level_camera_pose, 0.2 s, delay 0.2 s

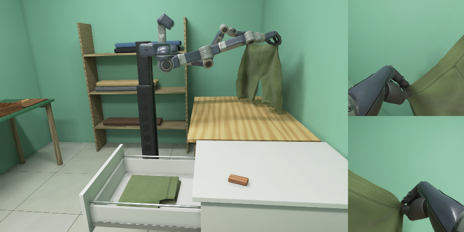R 713 35 1693, 73 64 24, 61 -77 20, 0, tips 16 38 124, 21 52 126, 2 47 125, -13 47 122, -27 49 110. L 605 34 1995, 50 87 7, -86 50 -12, 0, tips 15 -38 124, 21 -49 125, 6 -51 126, -13 -47 122, -28 -49 109. Base. Camera 747, -1 30 95, 100 4 0
R678509673573564524561423520000t500500500i500500500m500500500r500500500l500500500 L651509749550587507414550488000t500500500i500500500m500500500r500500500l500500500 B500500500

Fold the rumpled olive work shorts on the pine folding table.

Rt503532484i498479491m502492495r500501500l500501500 L651508749t504469485i498517492m499510495
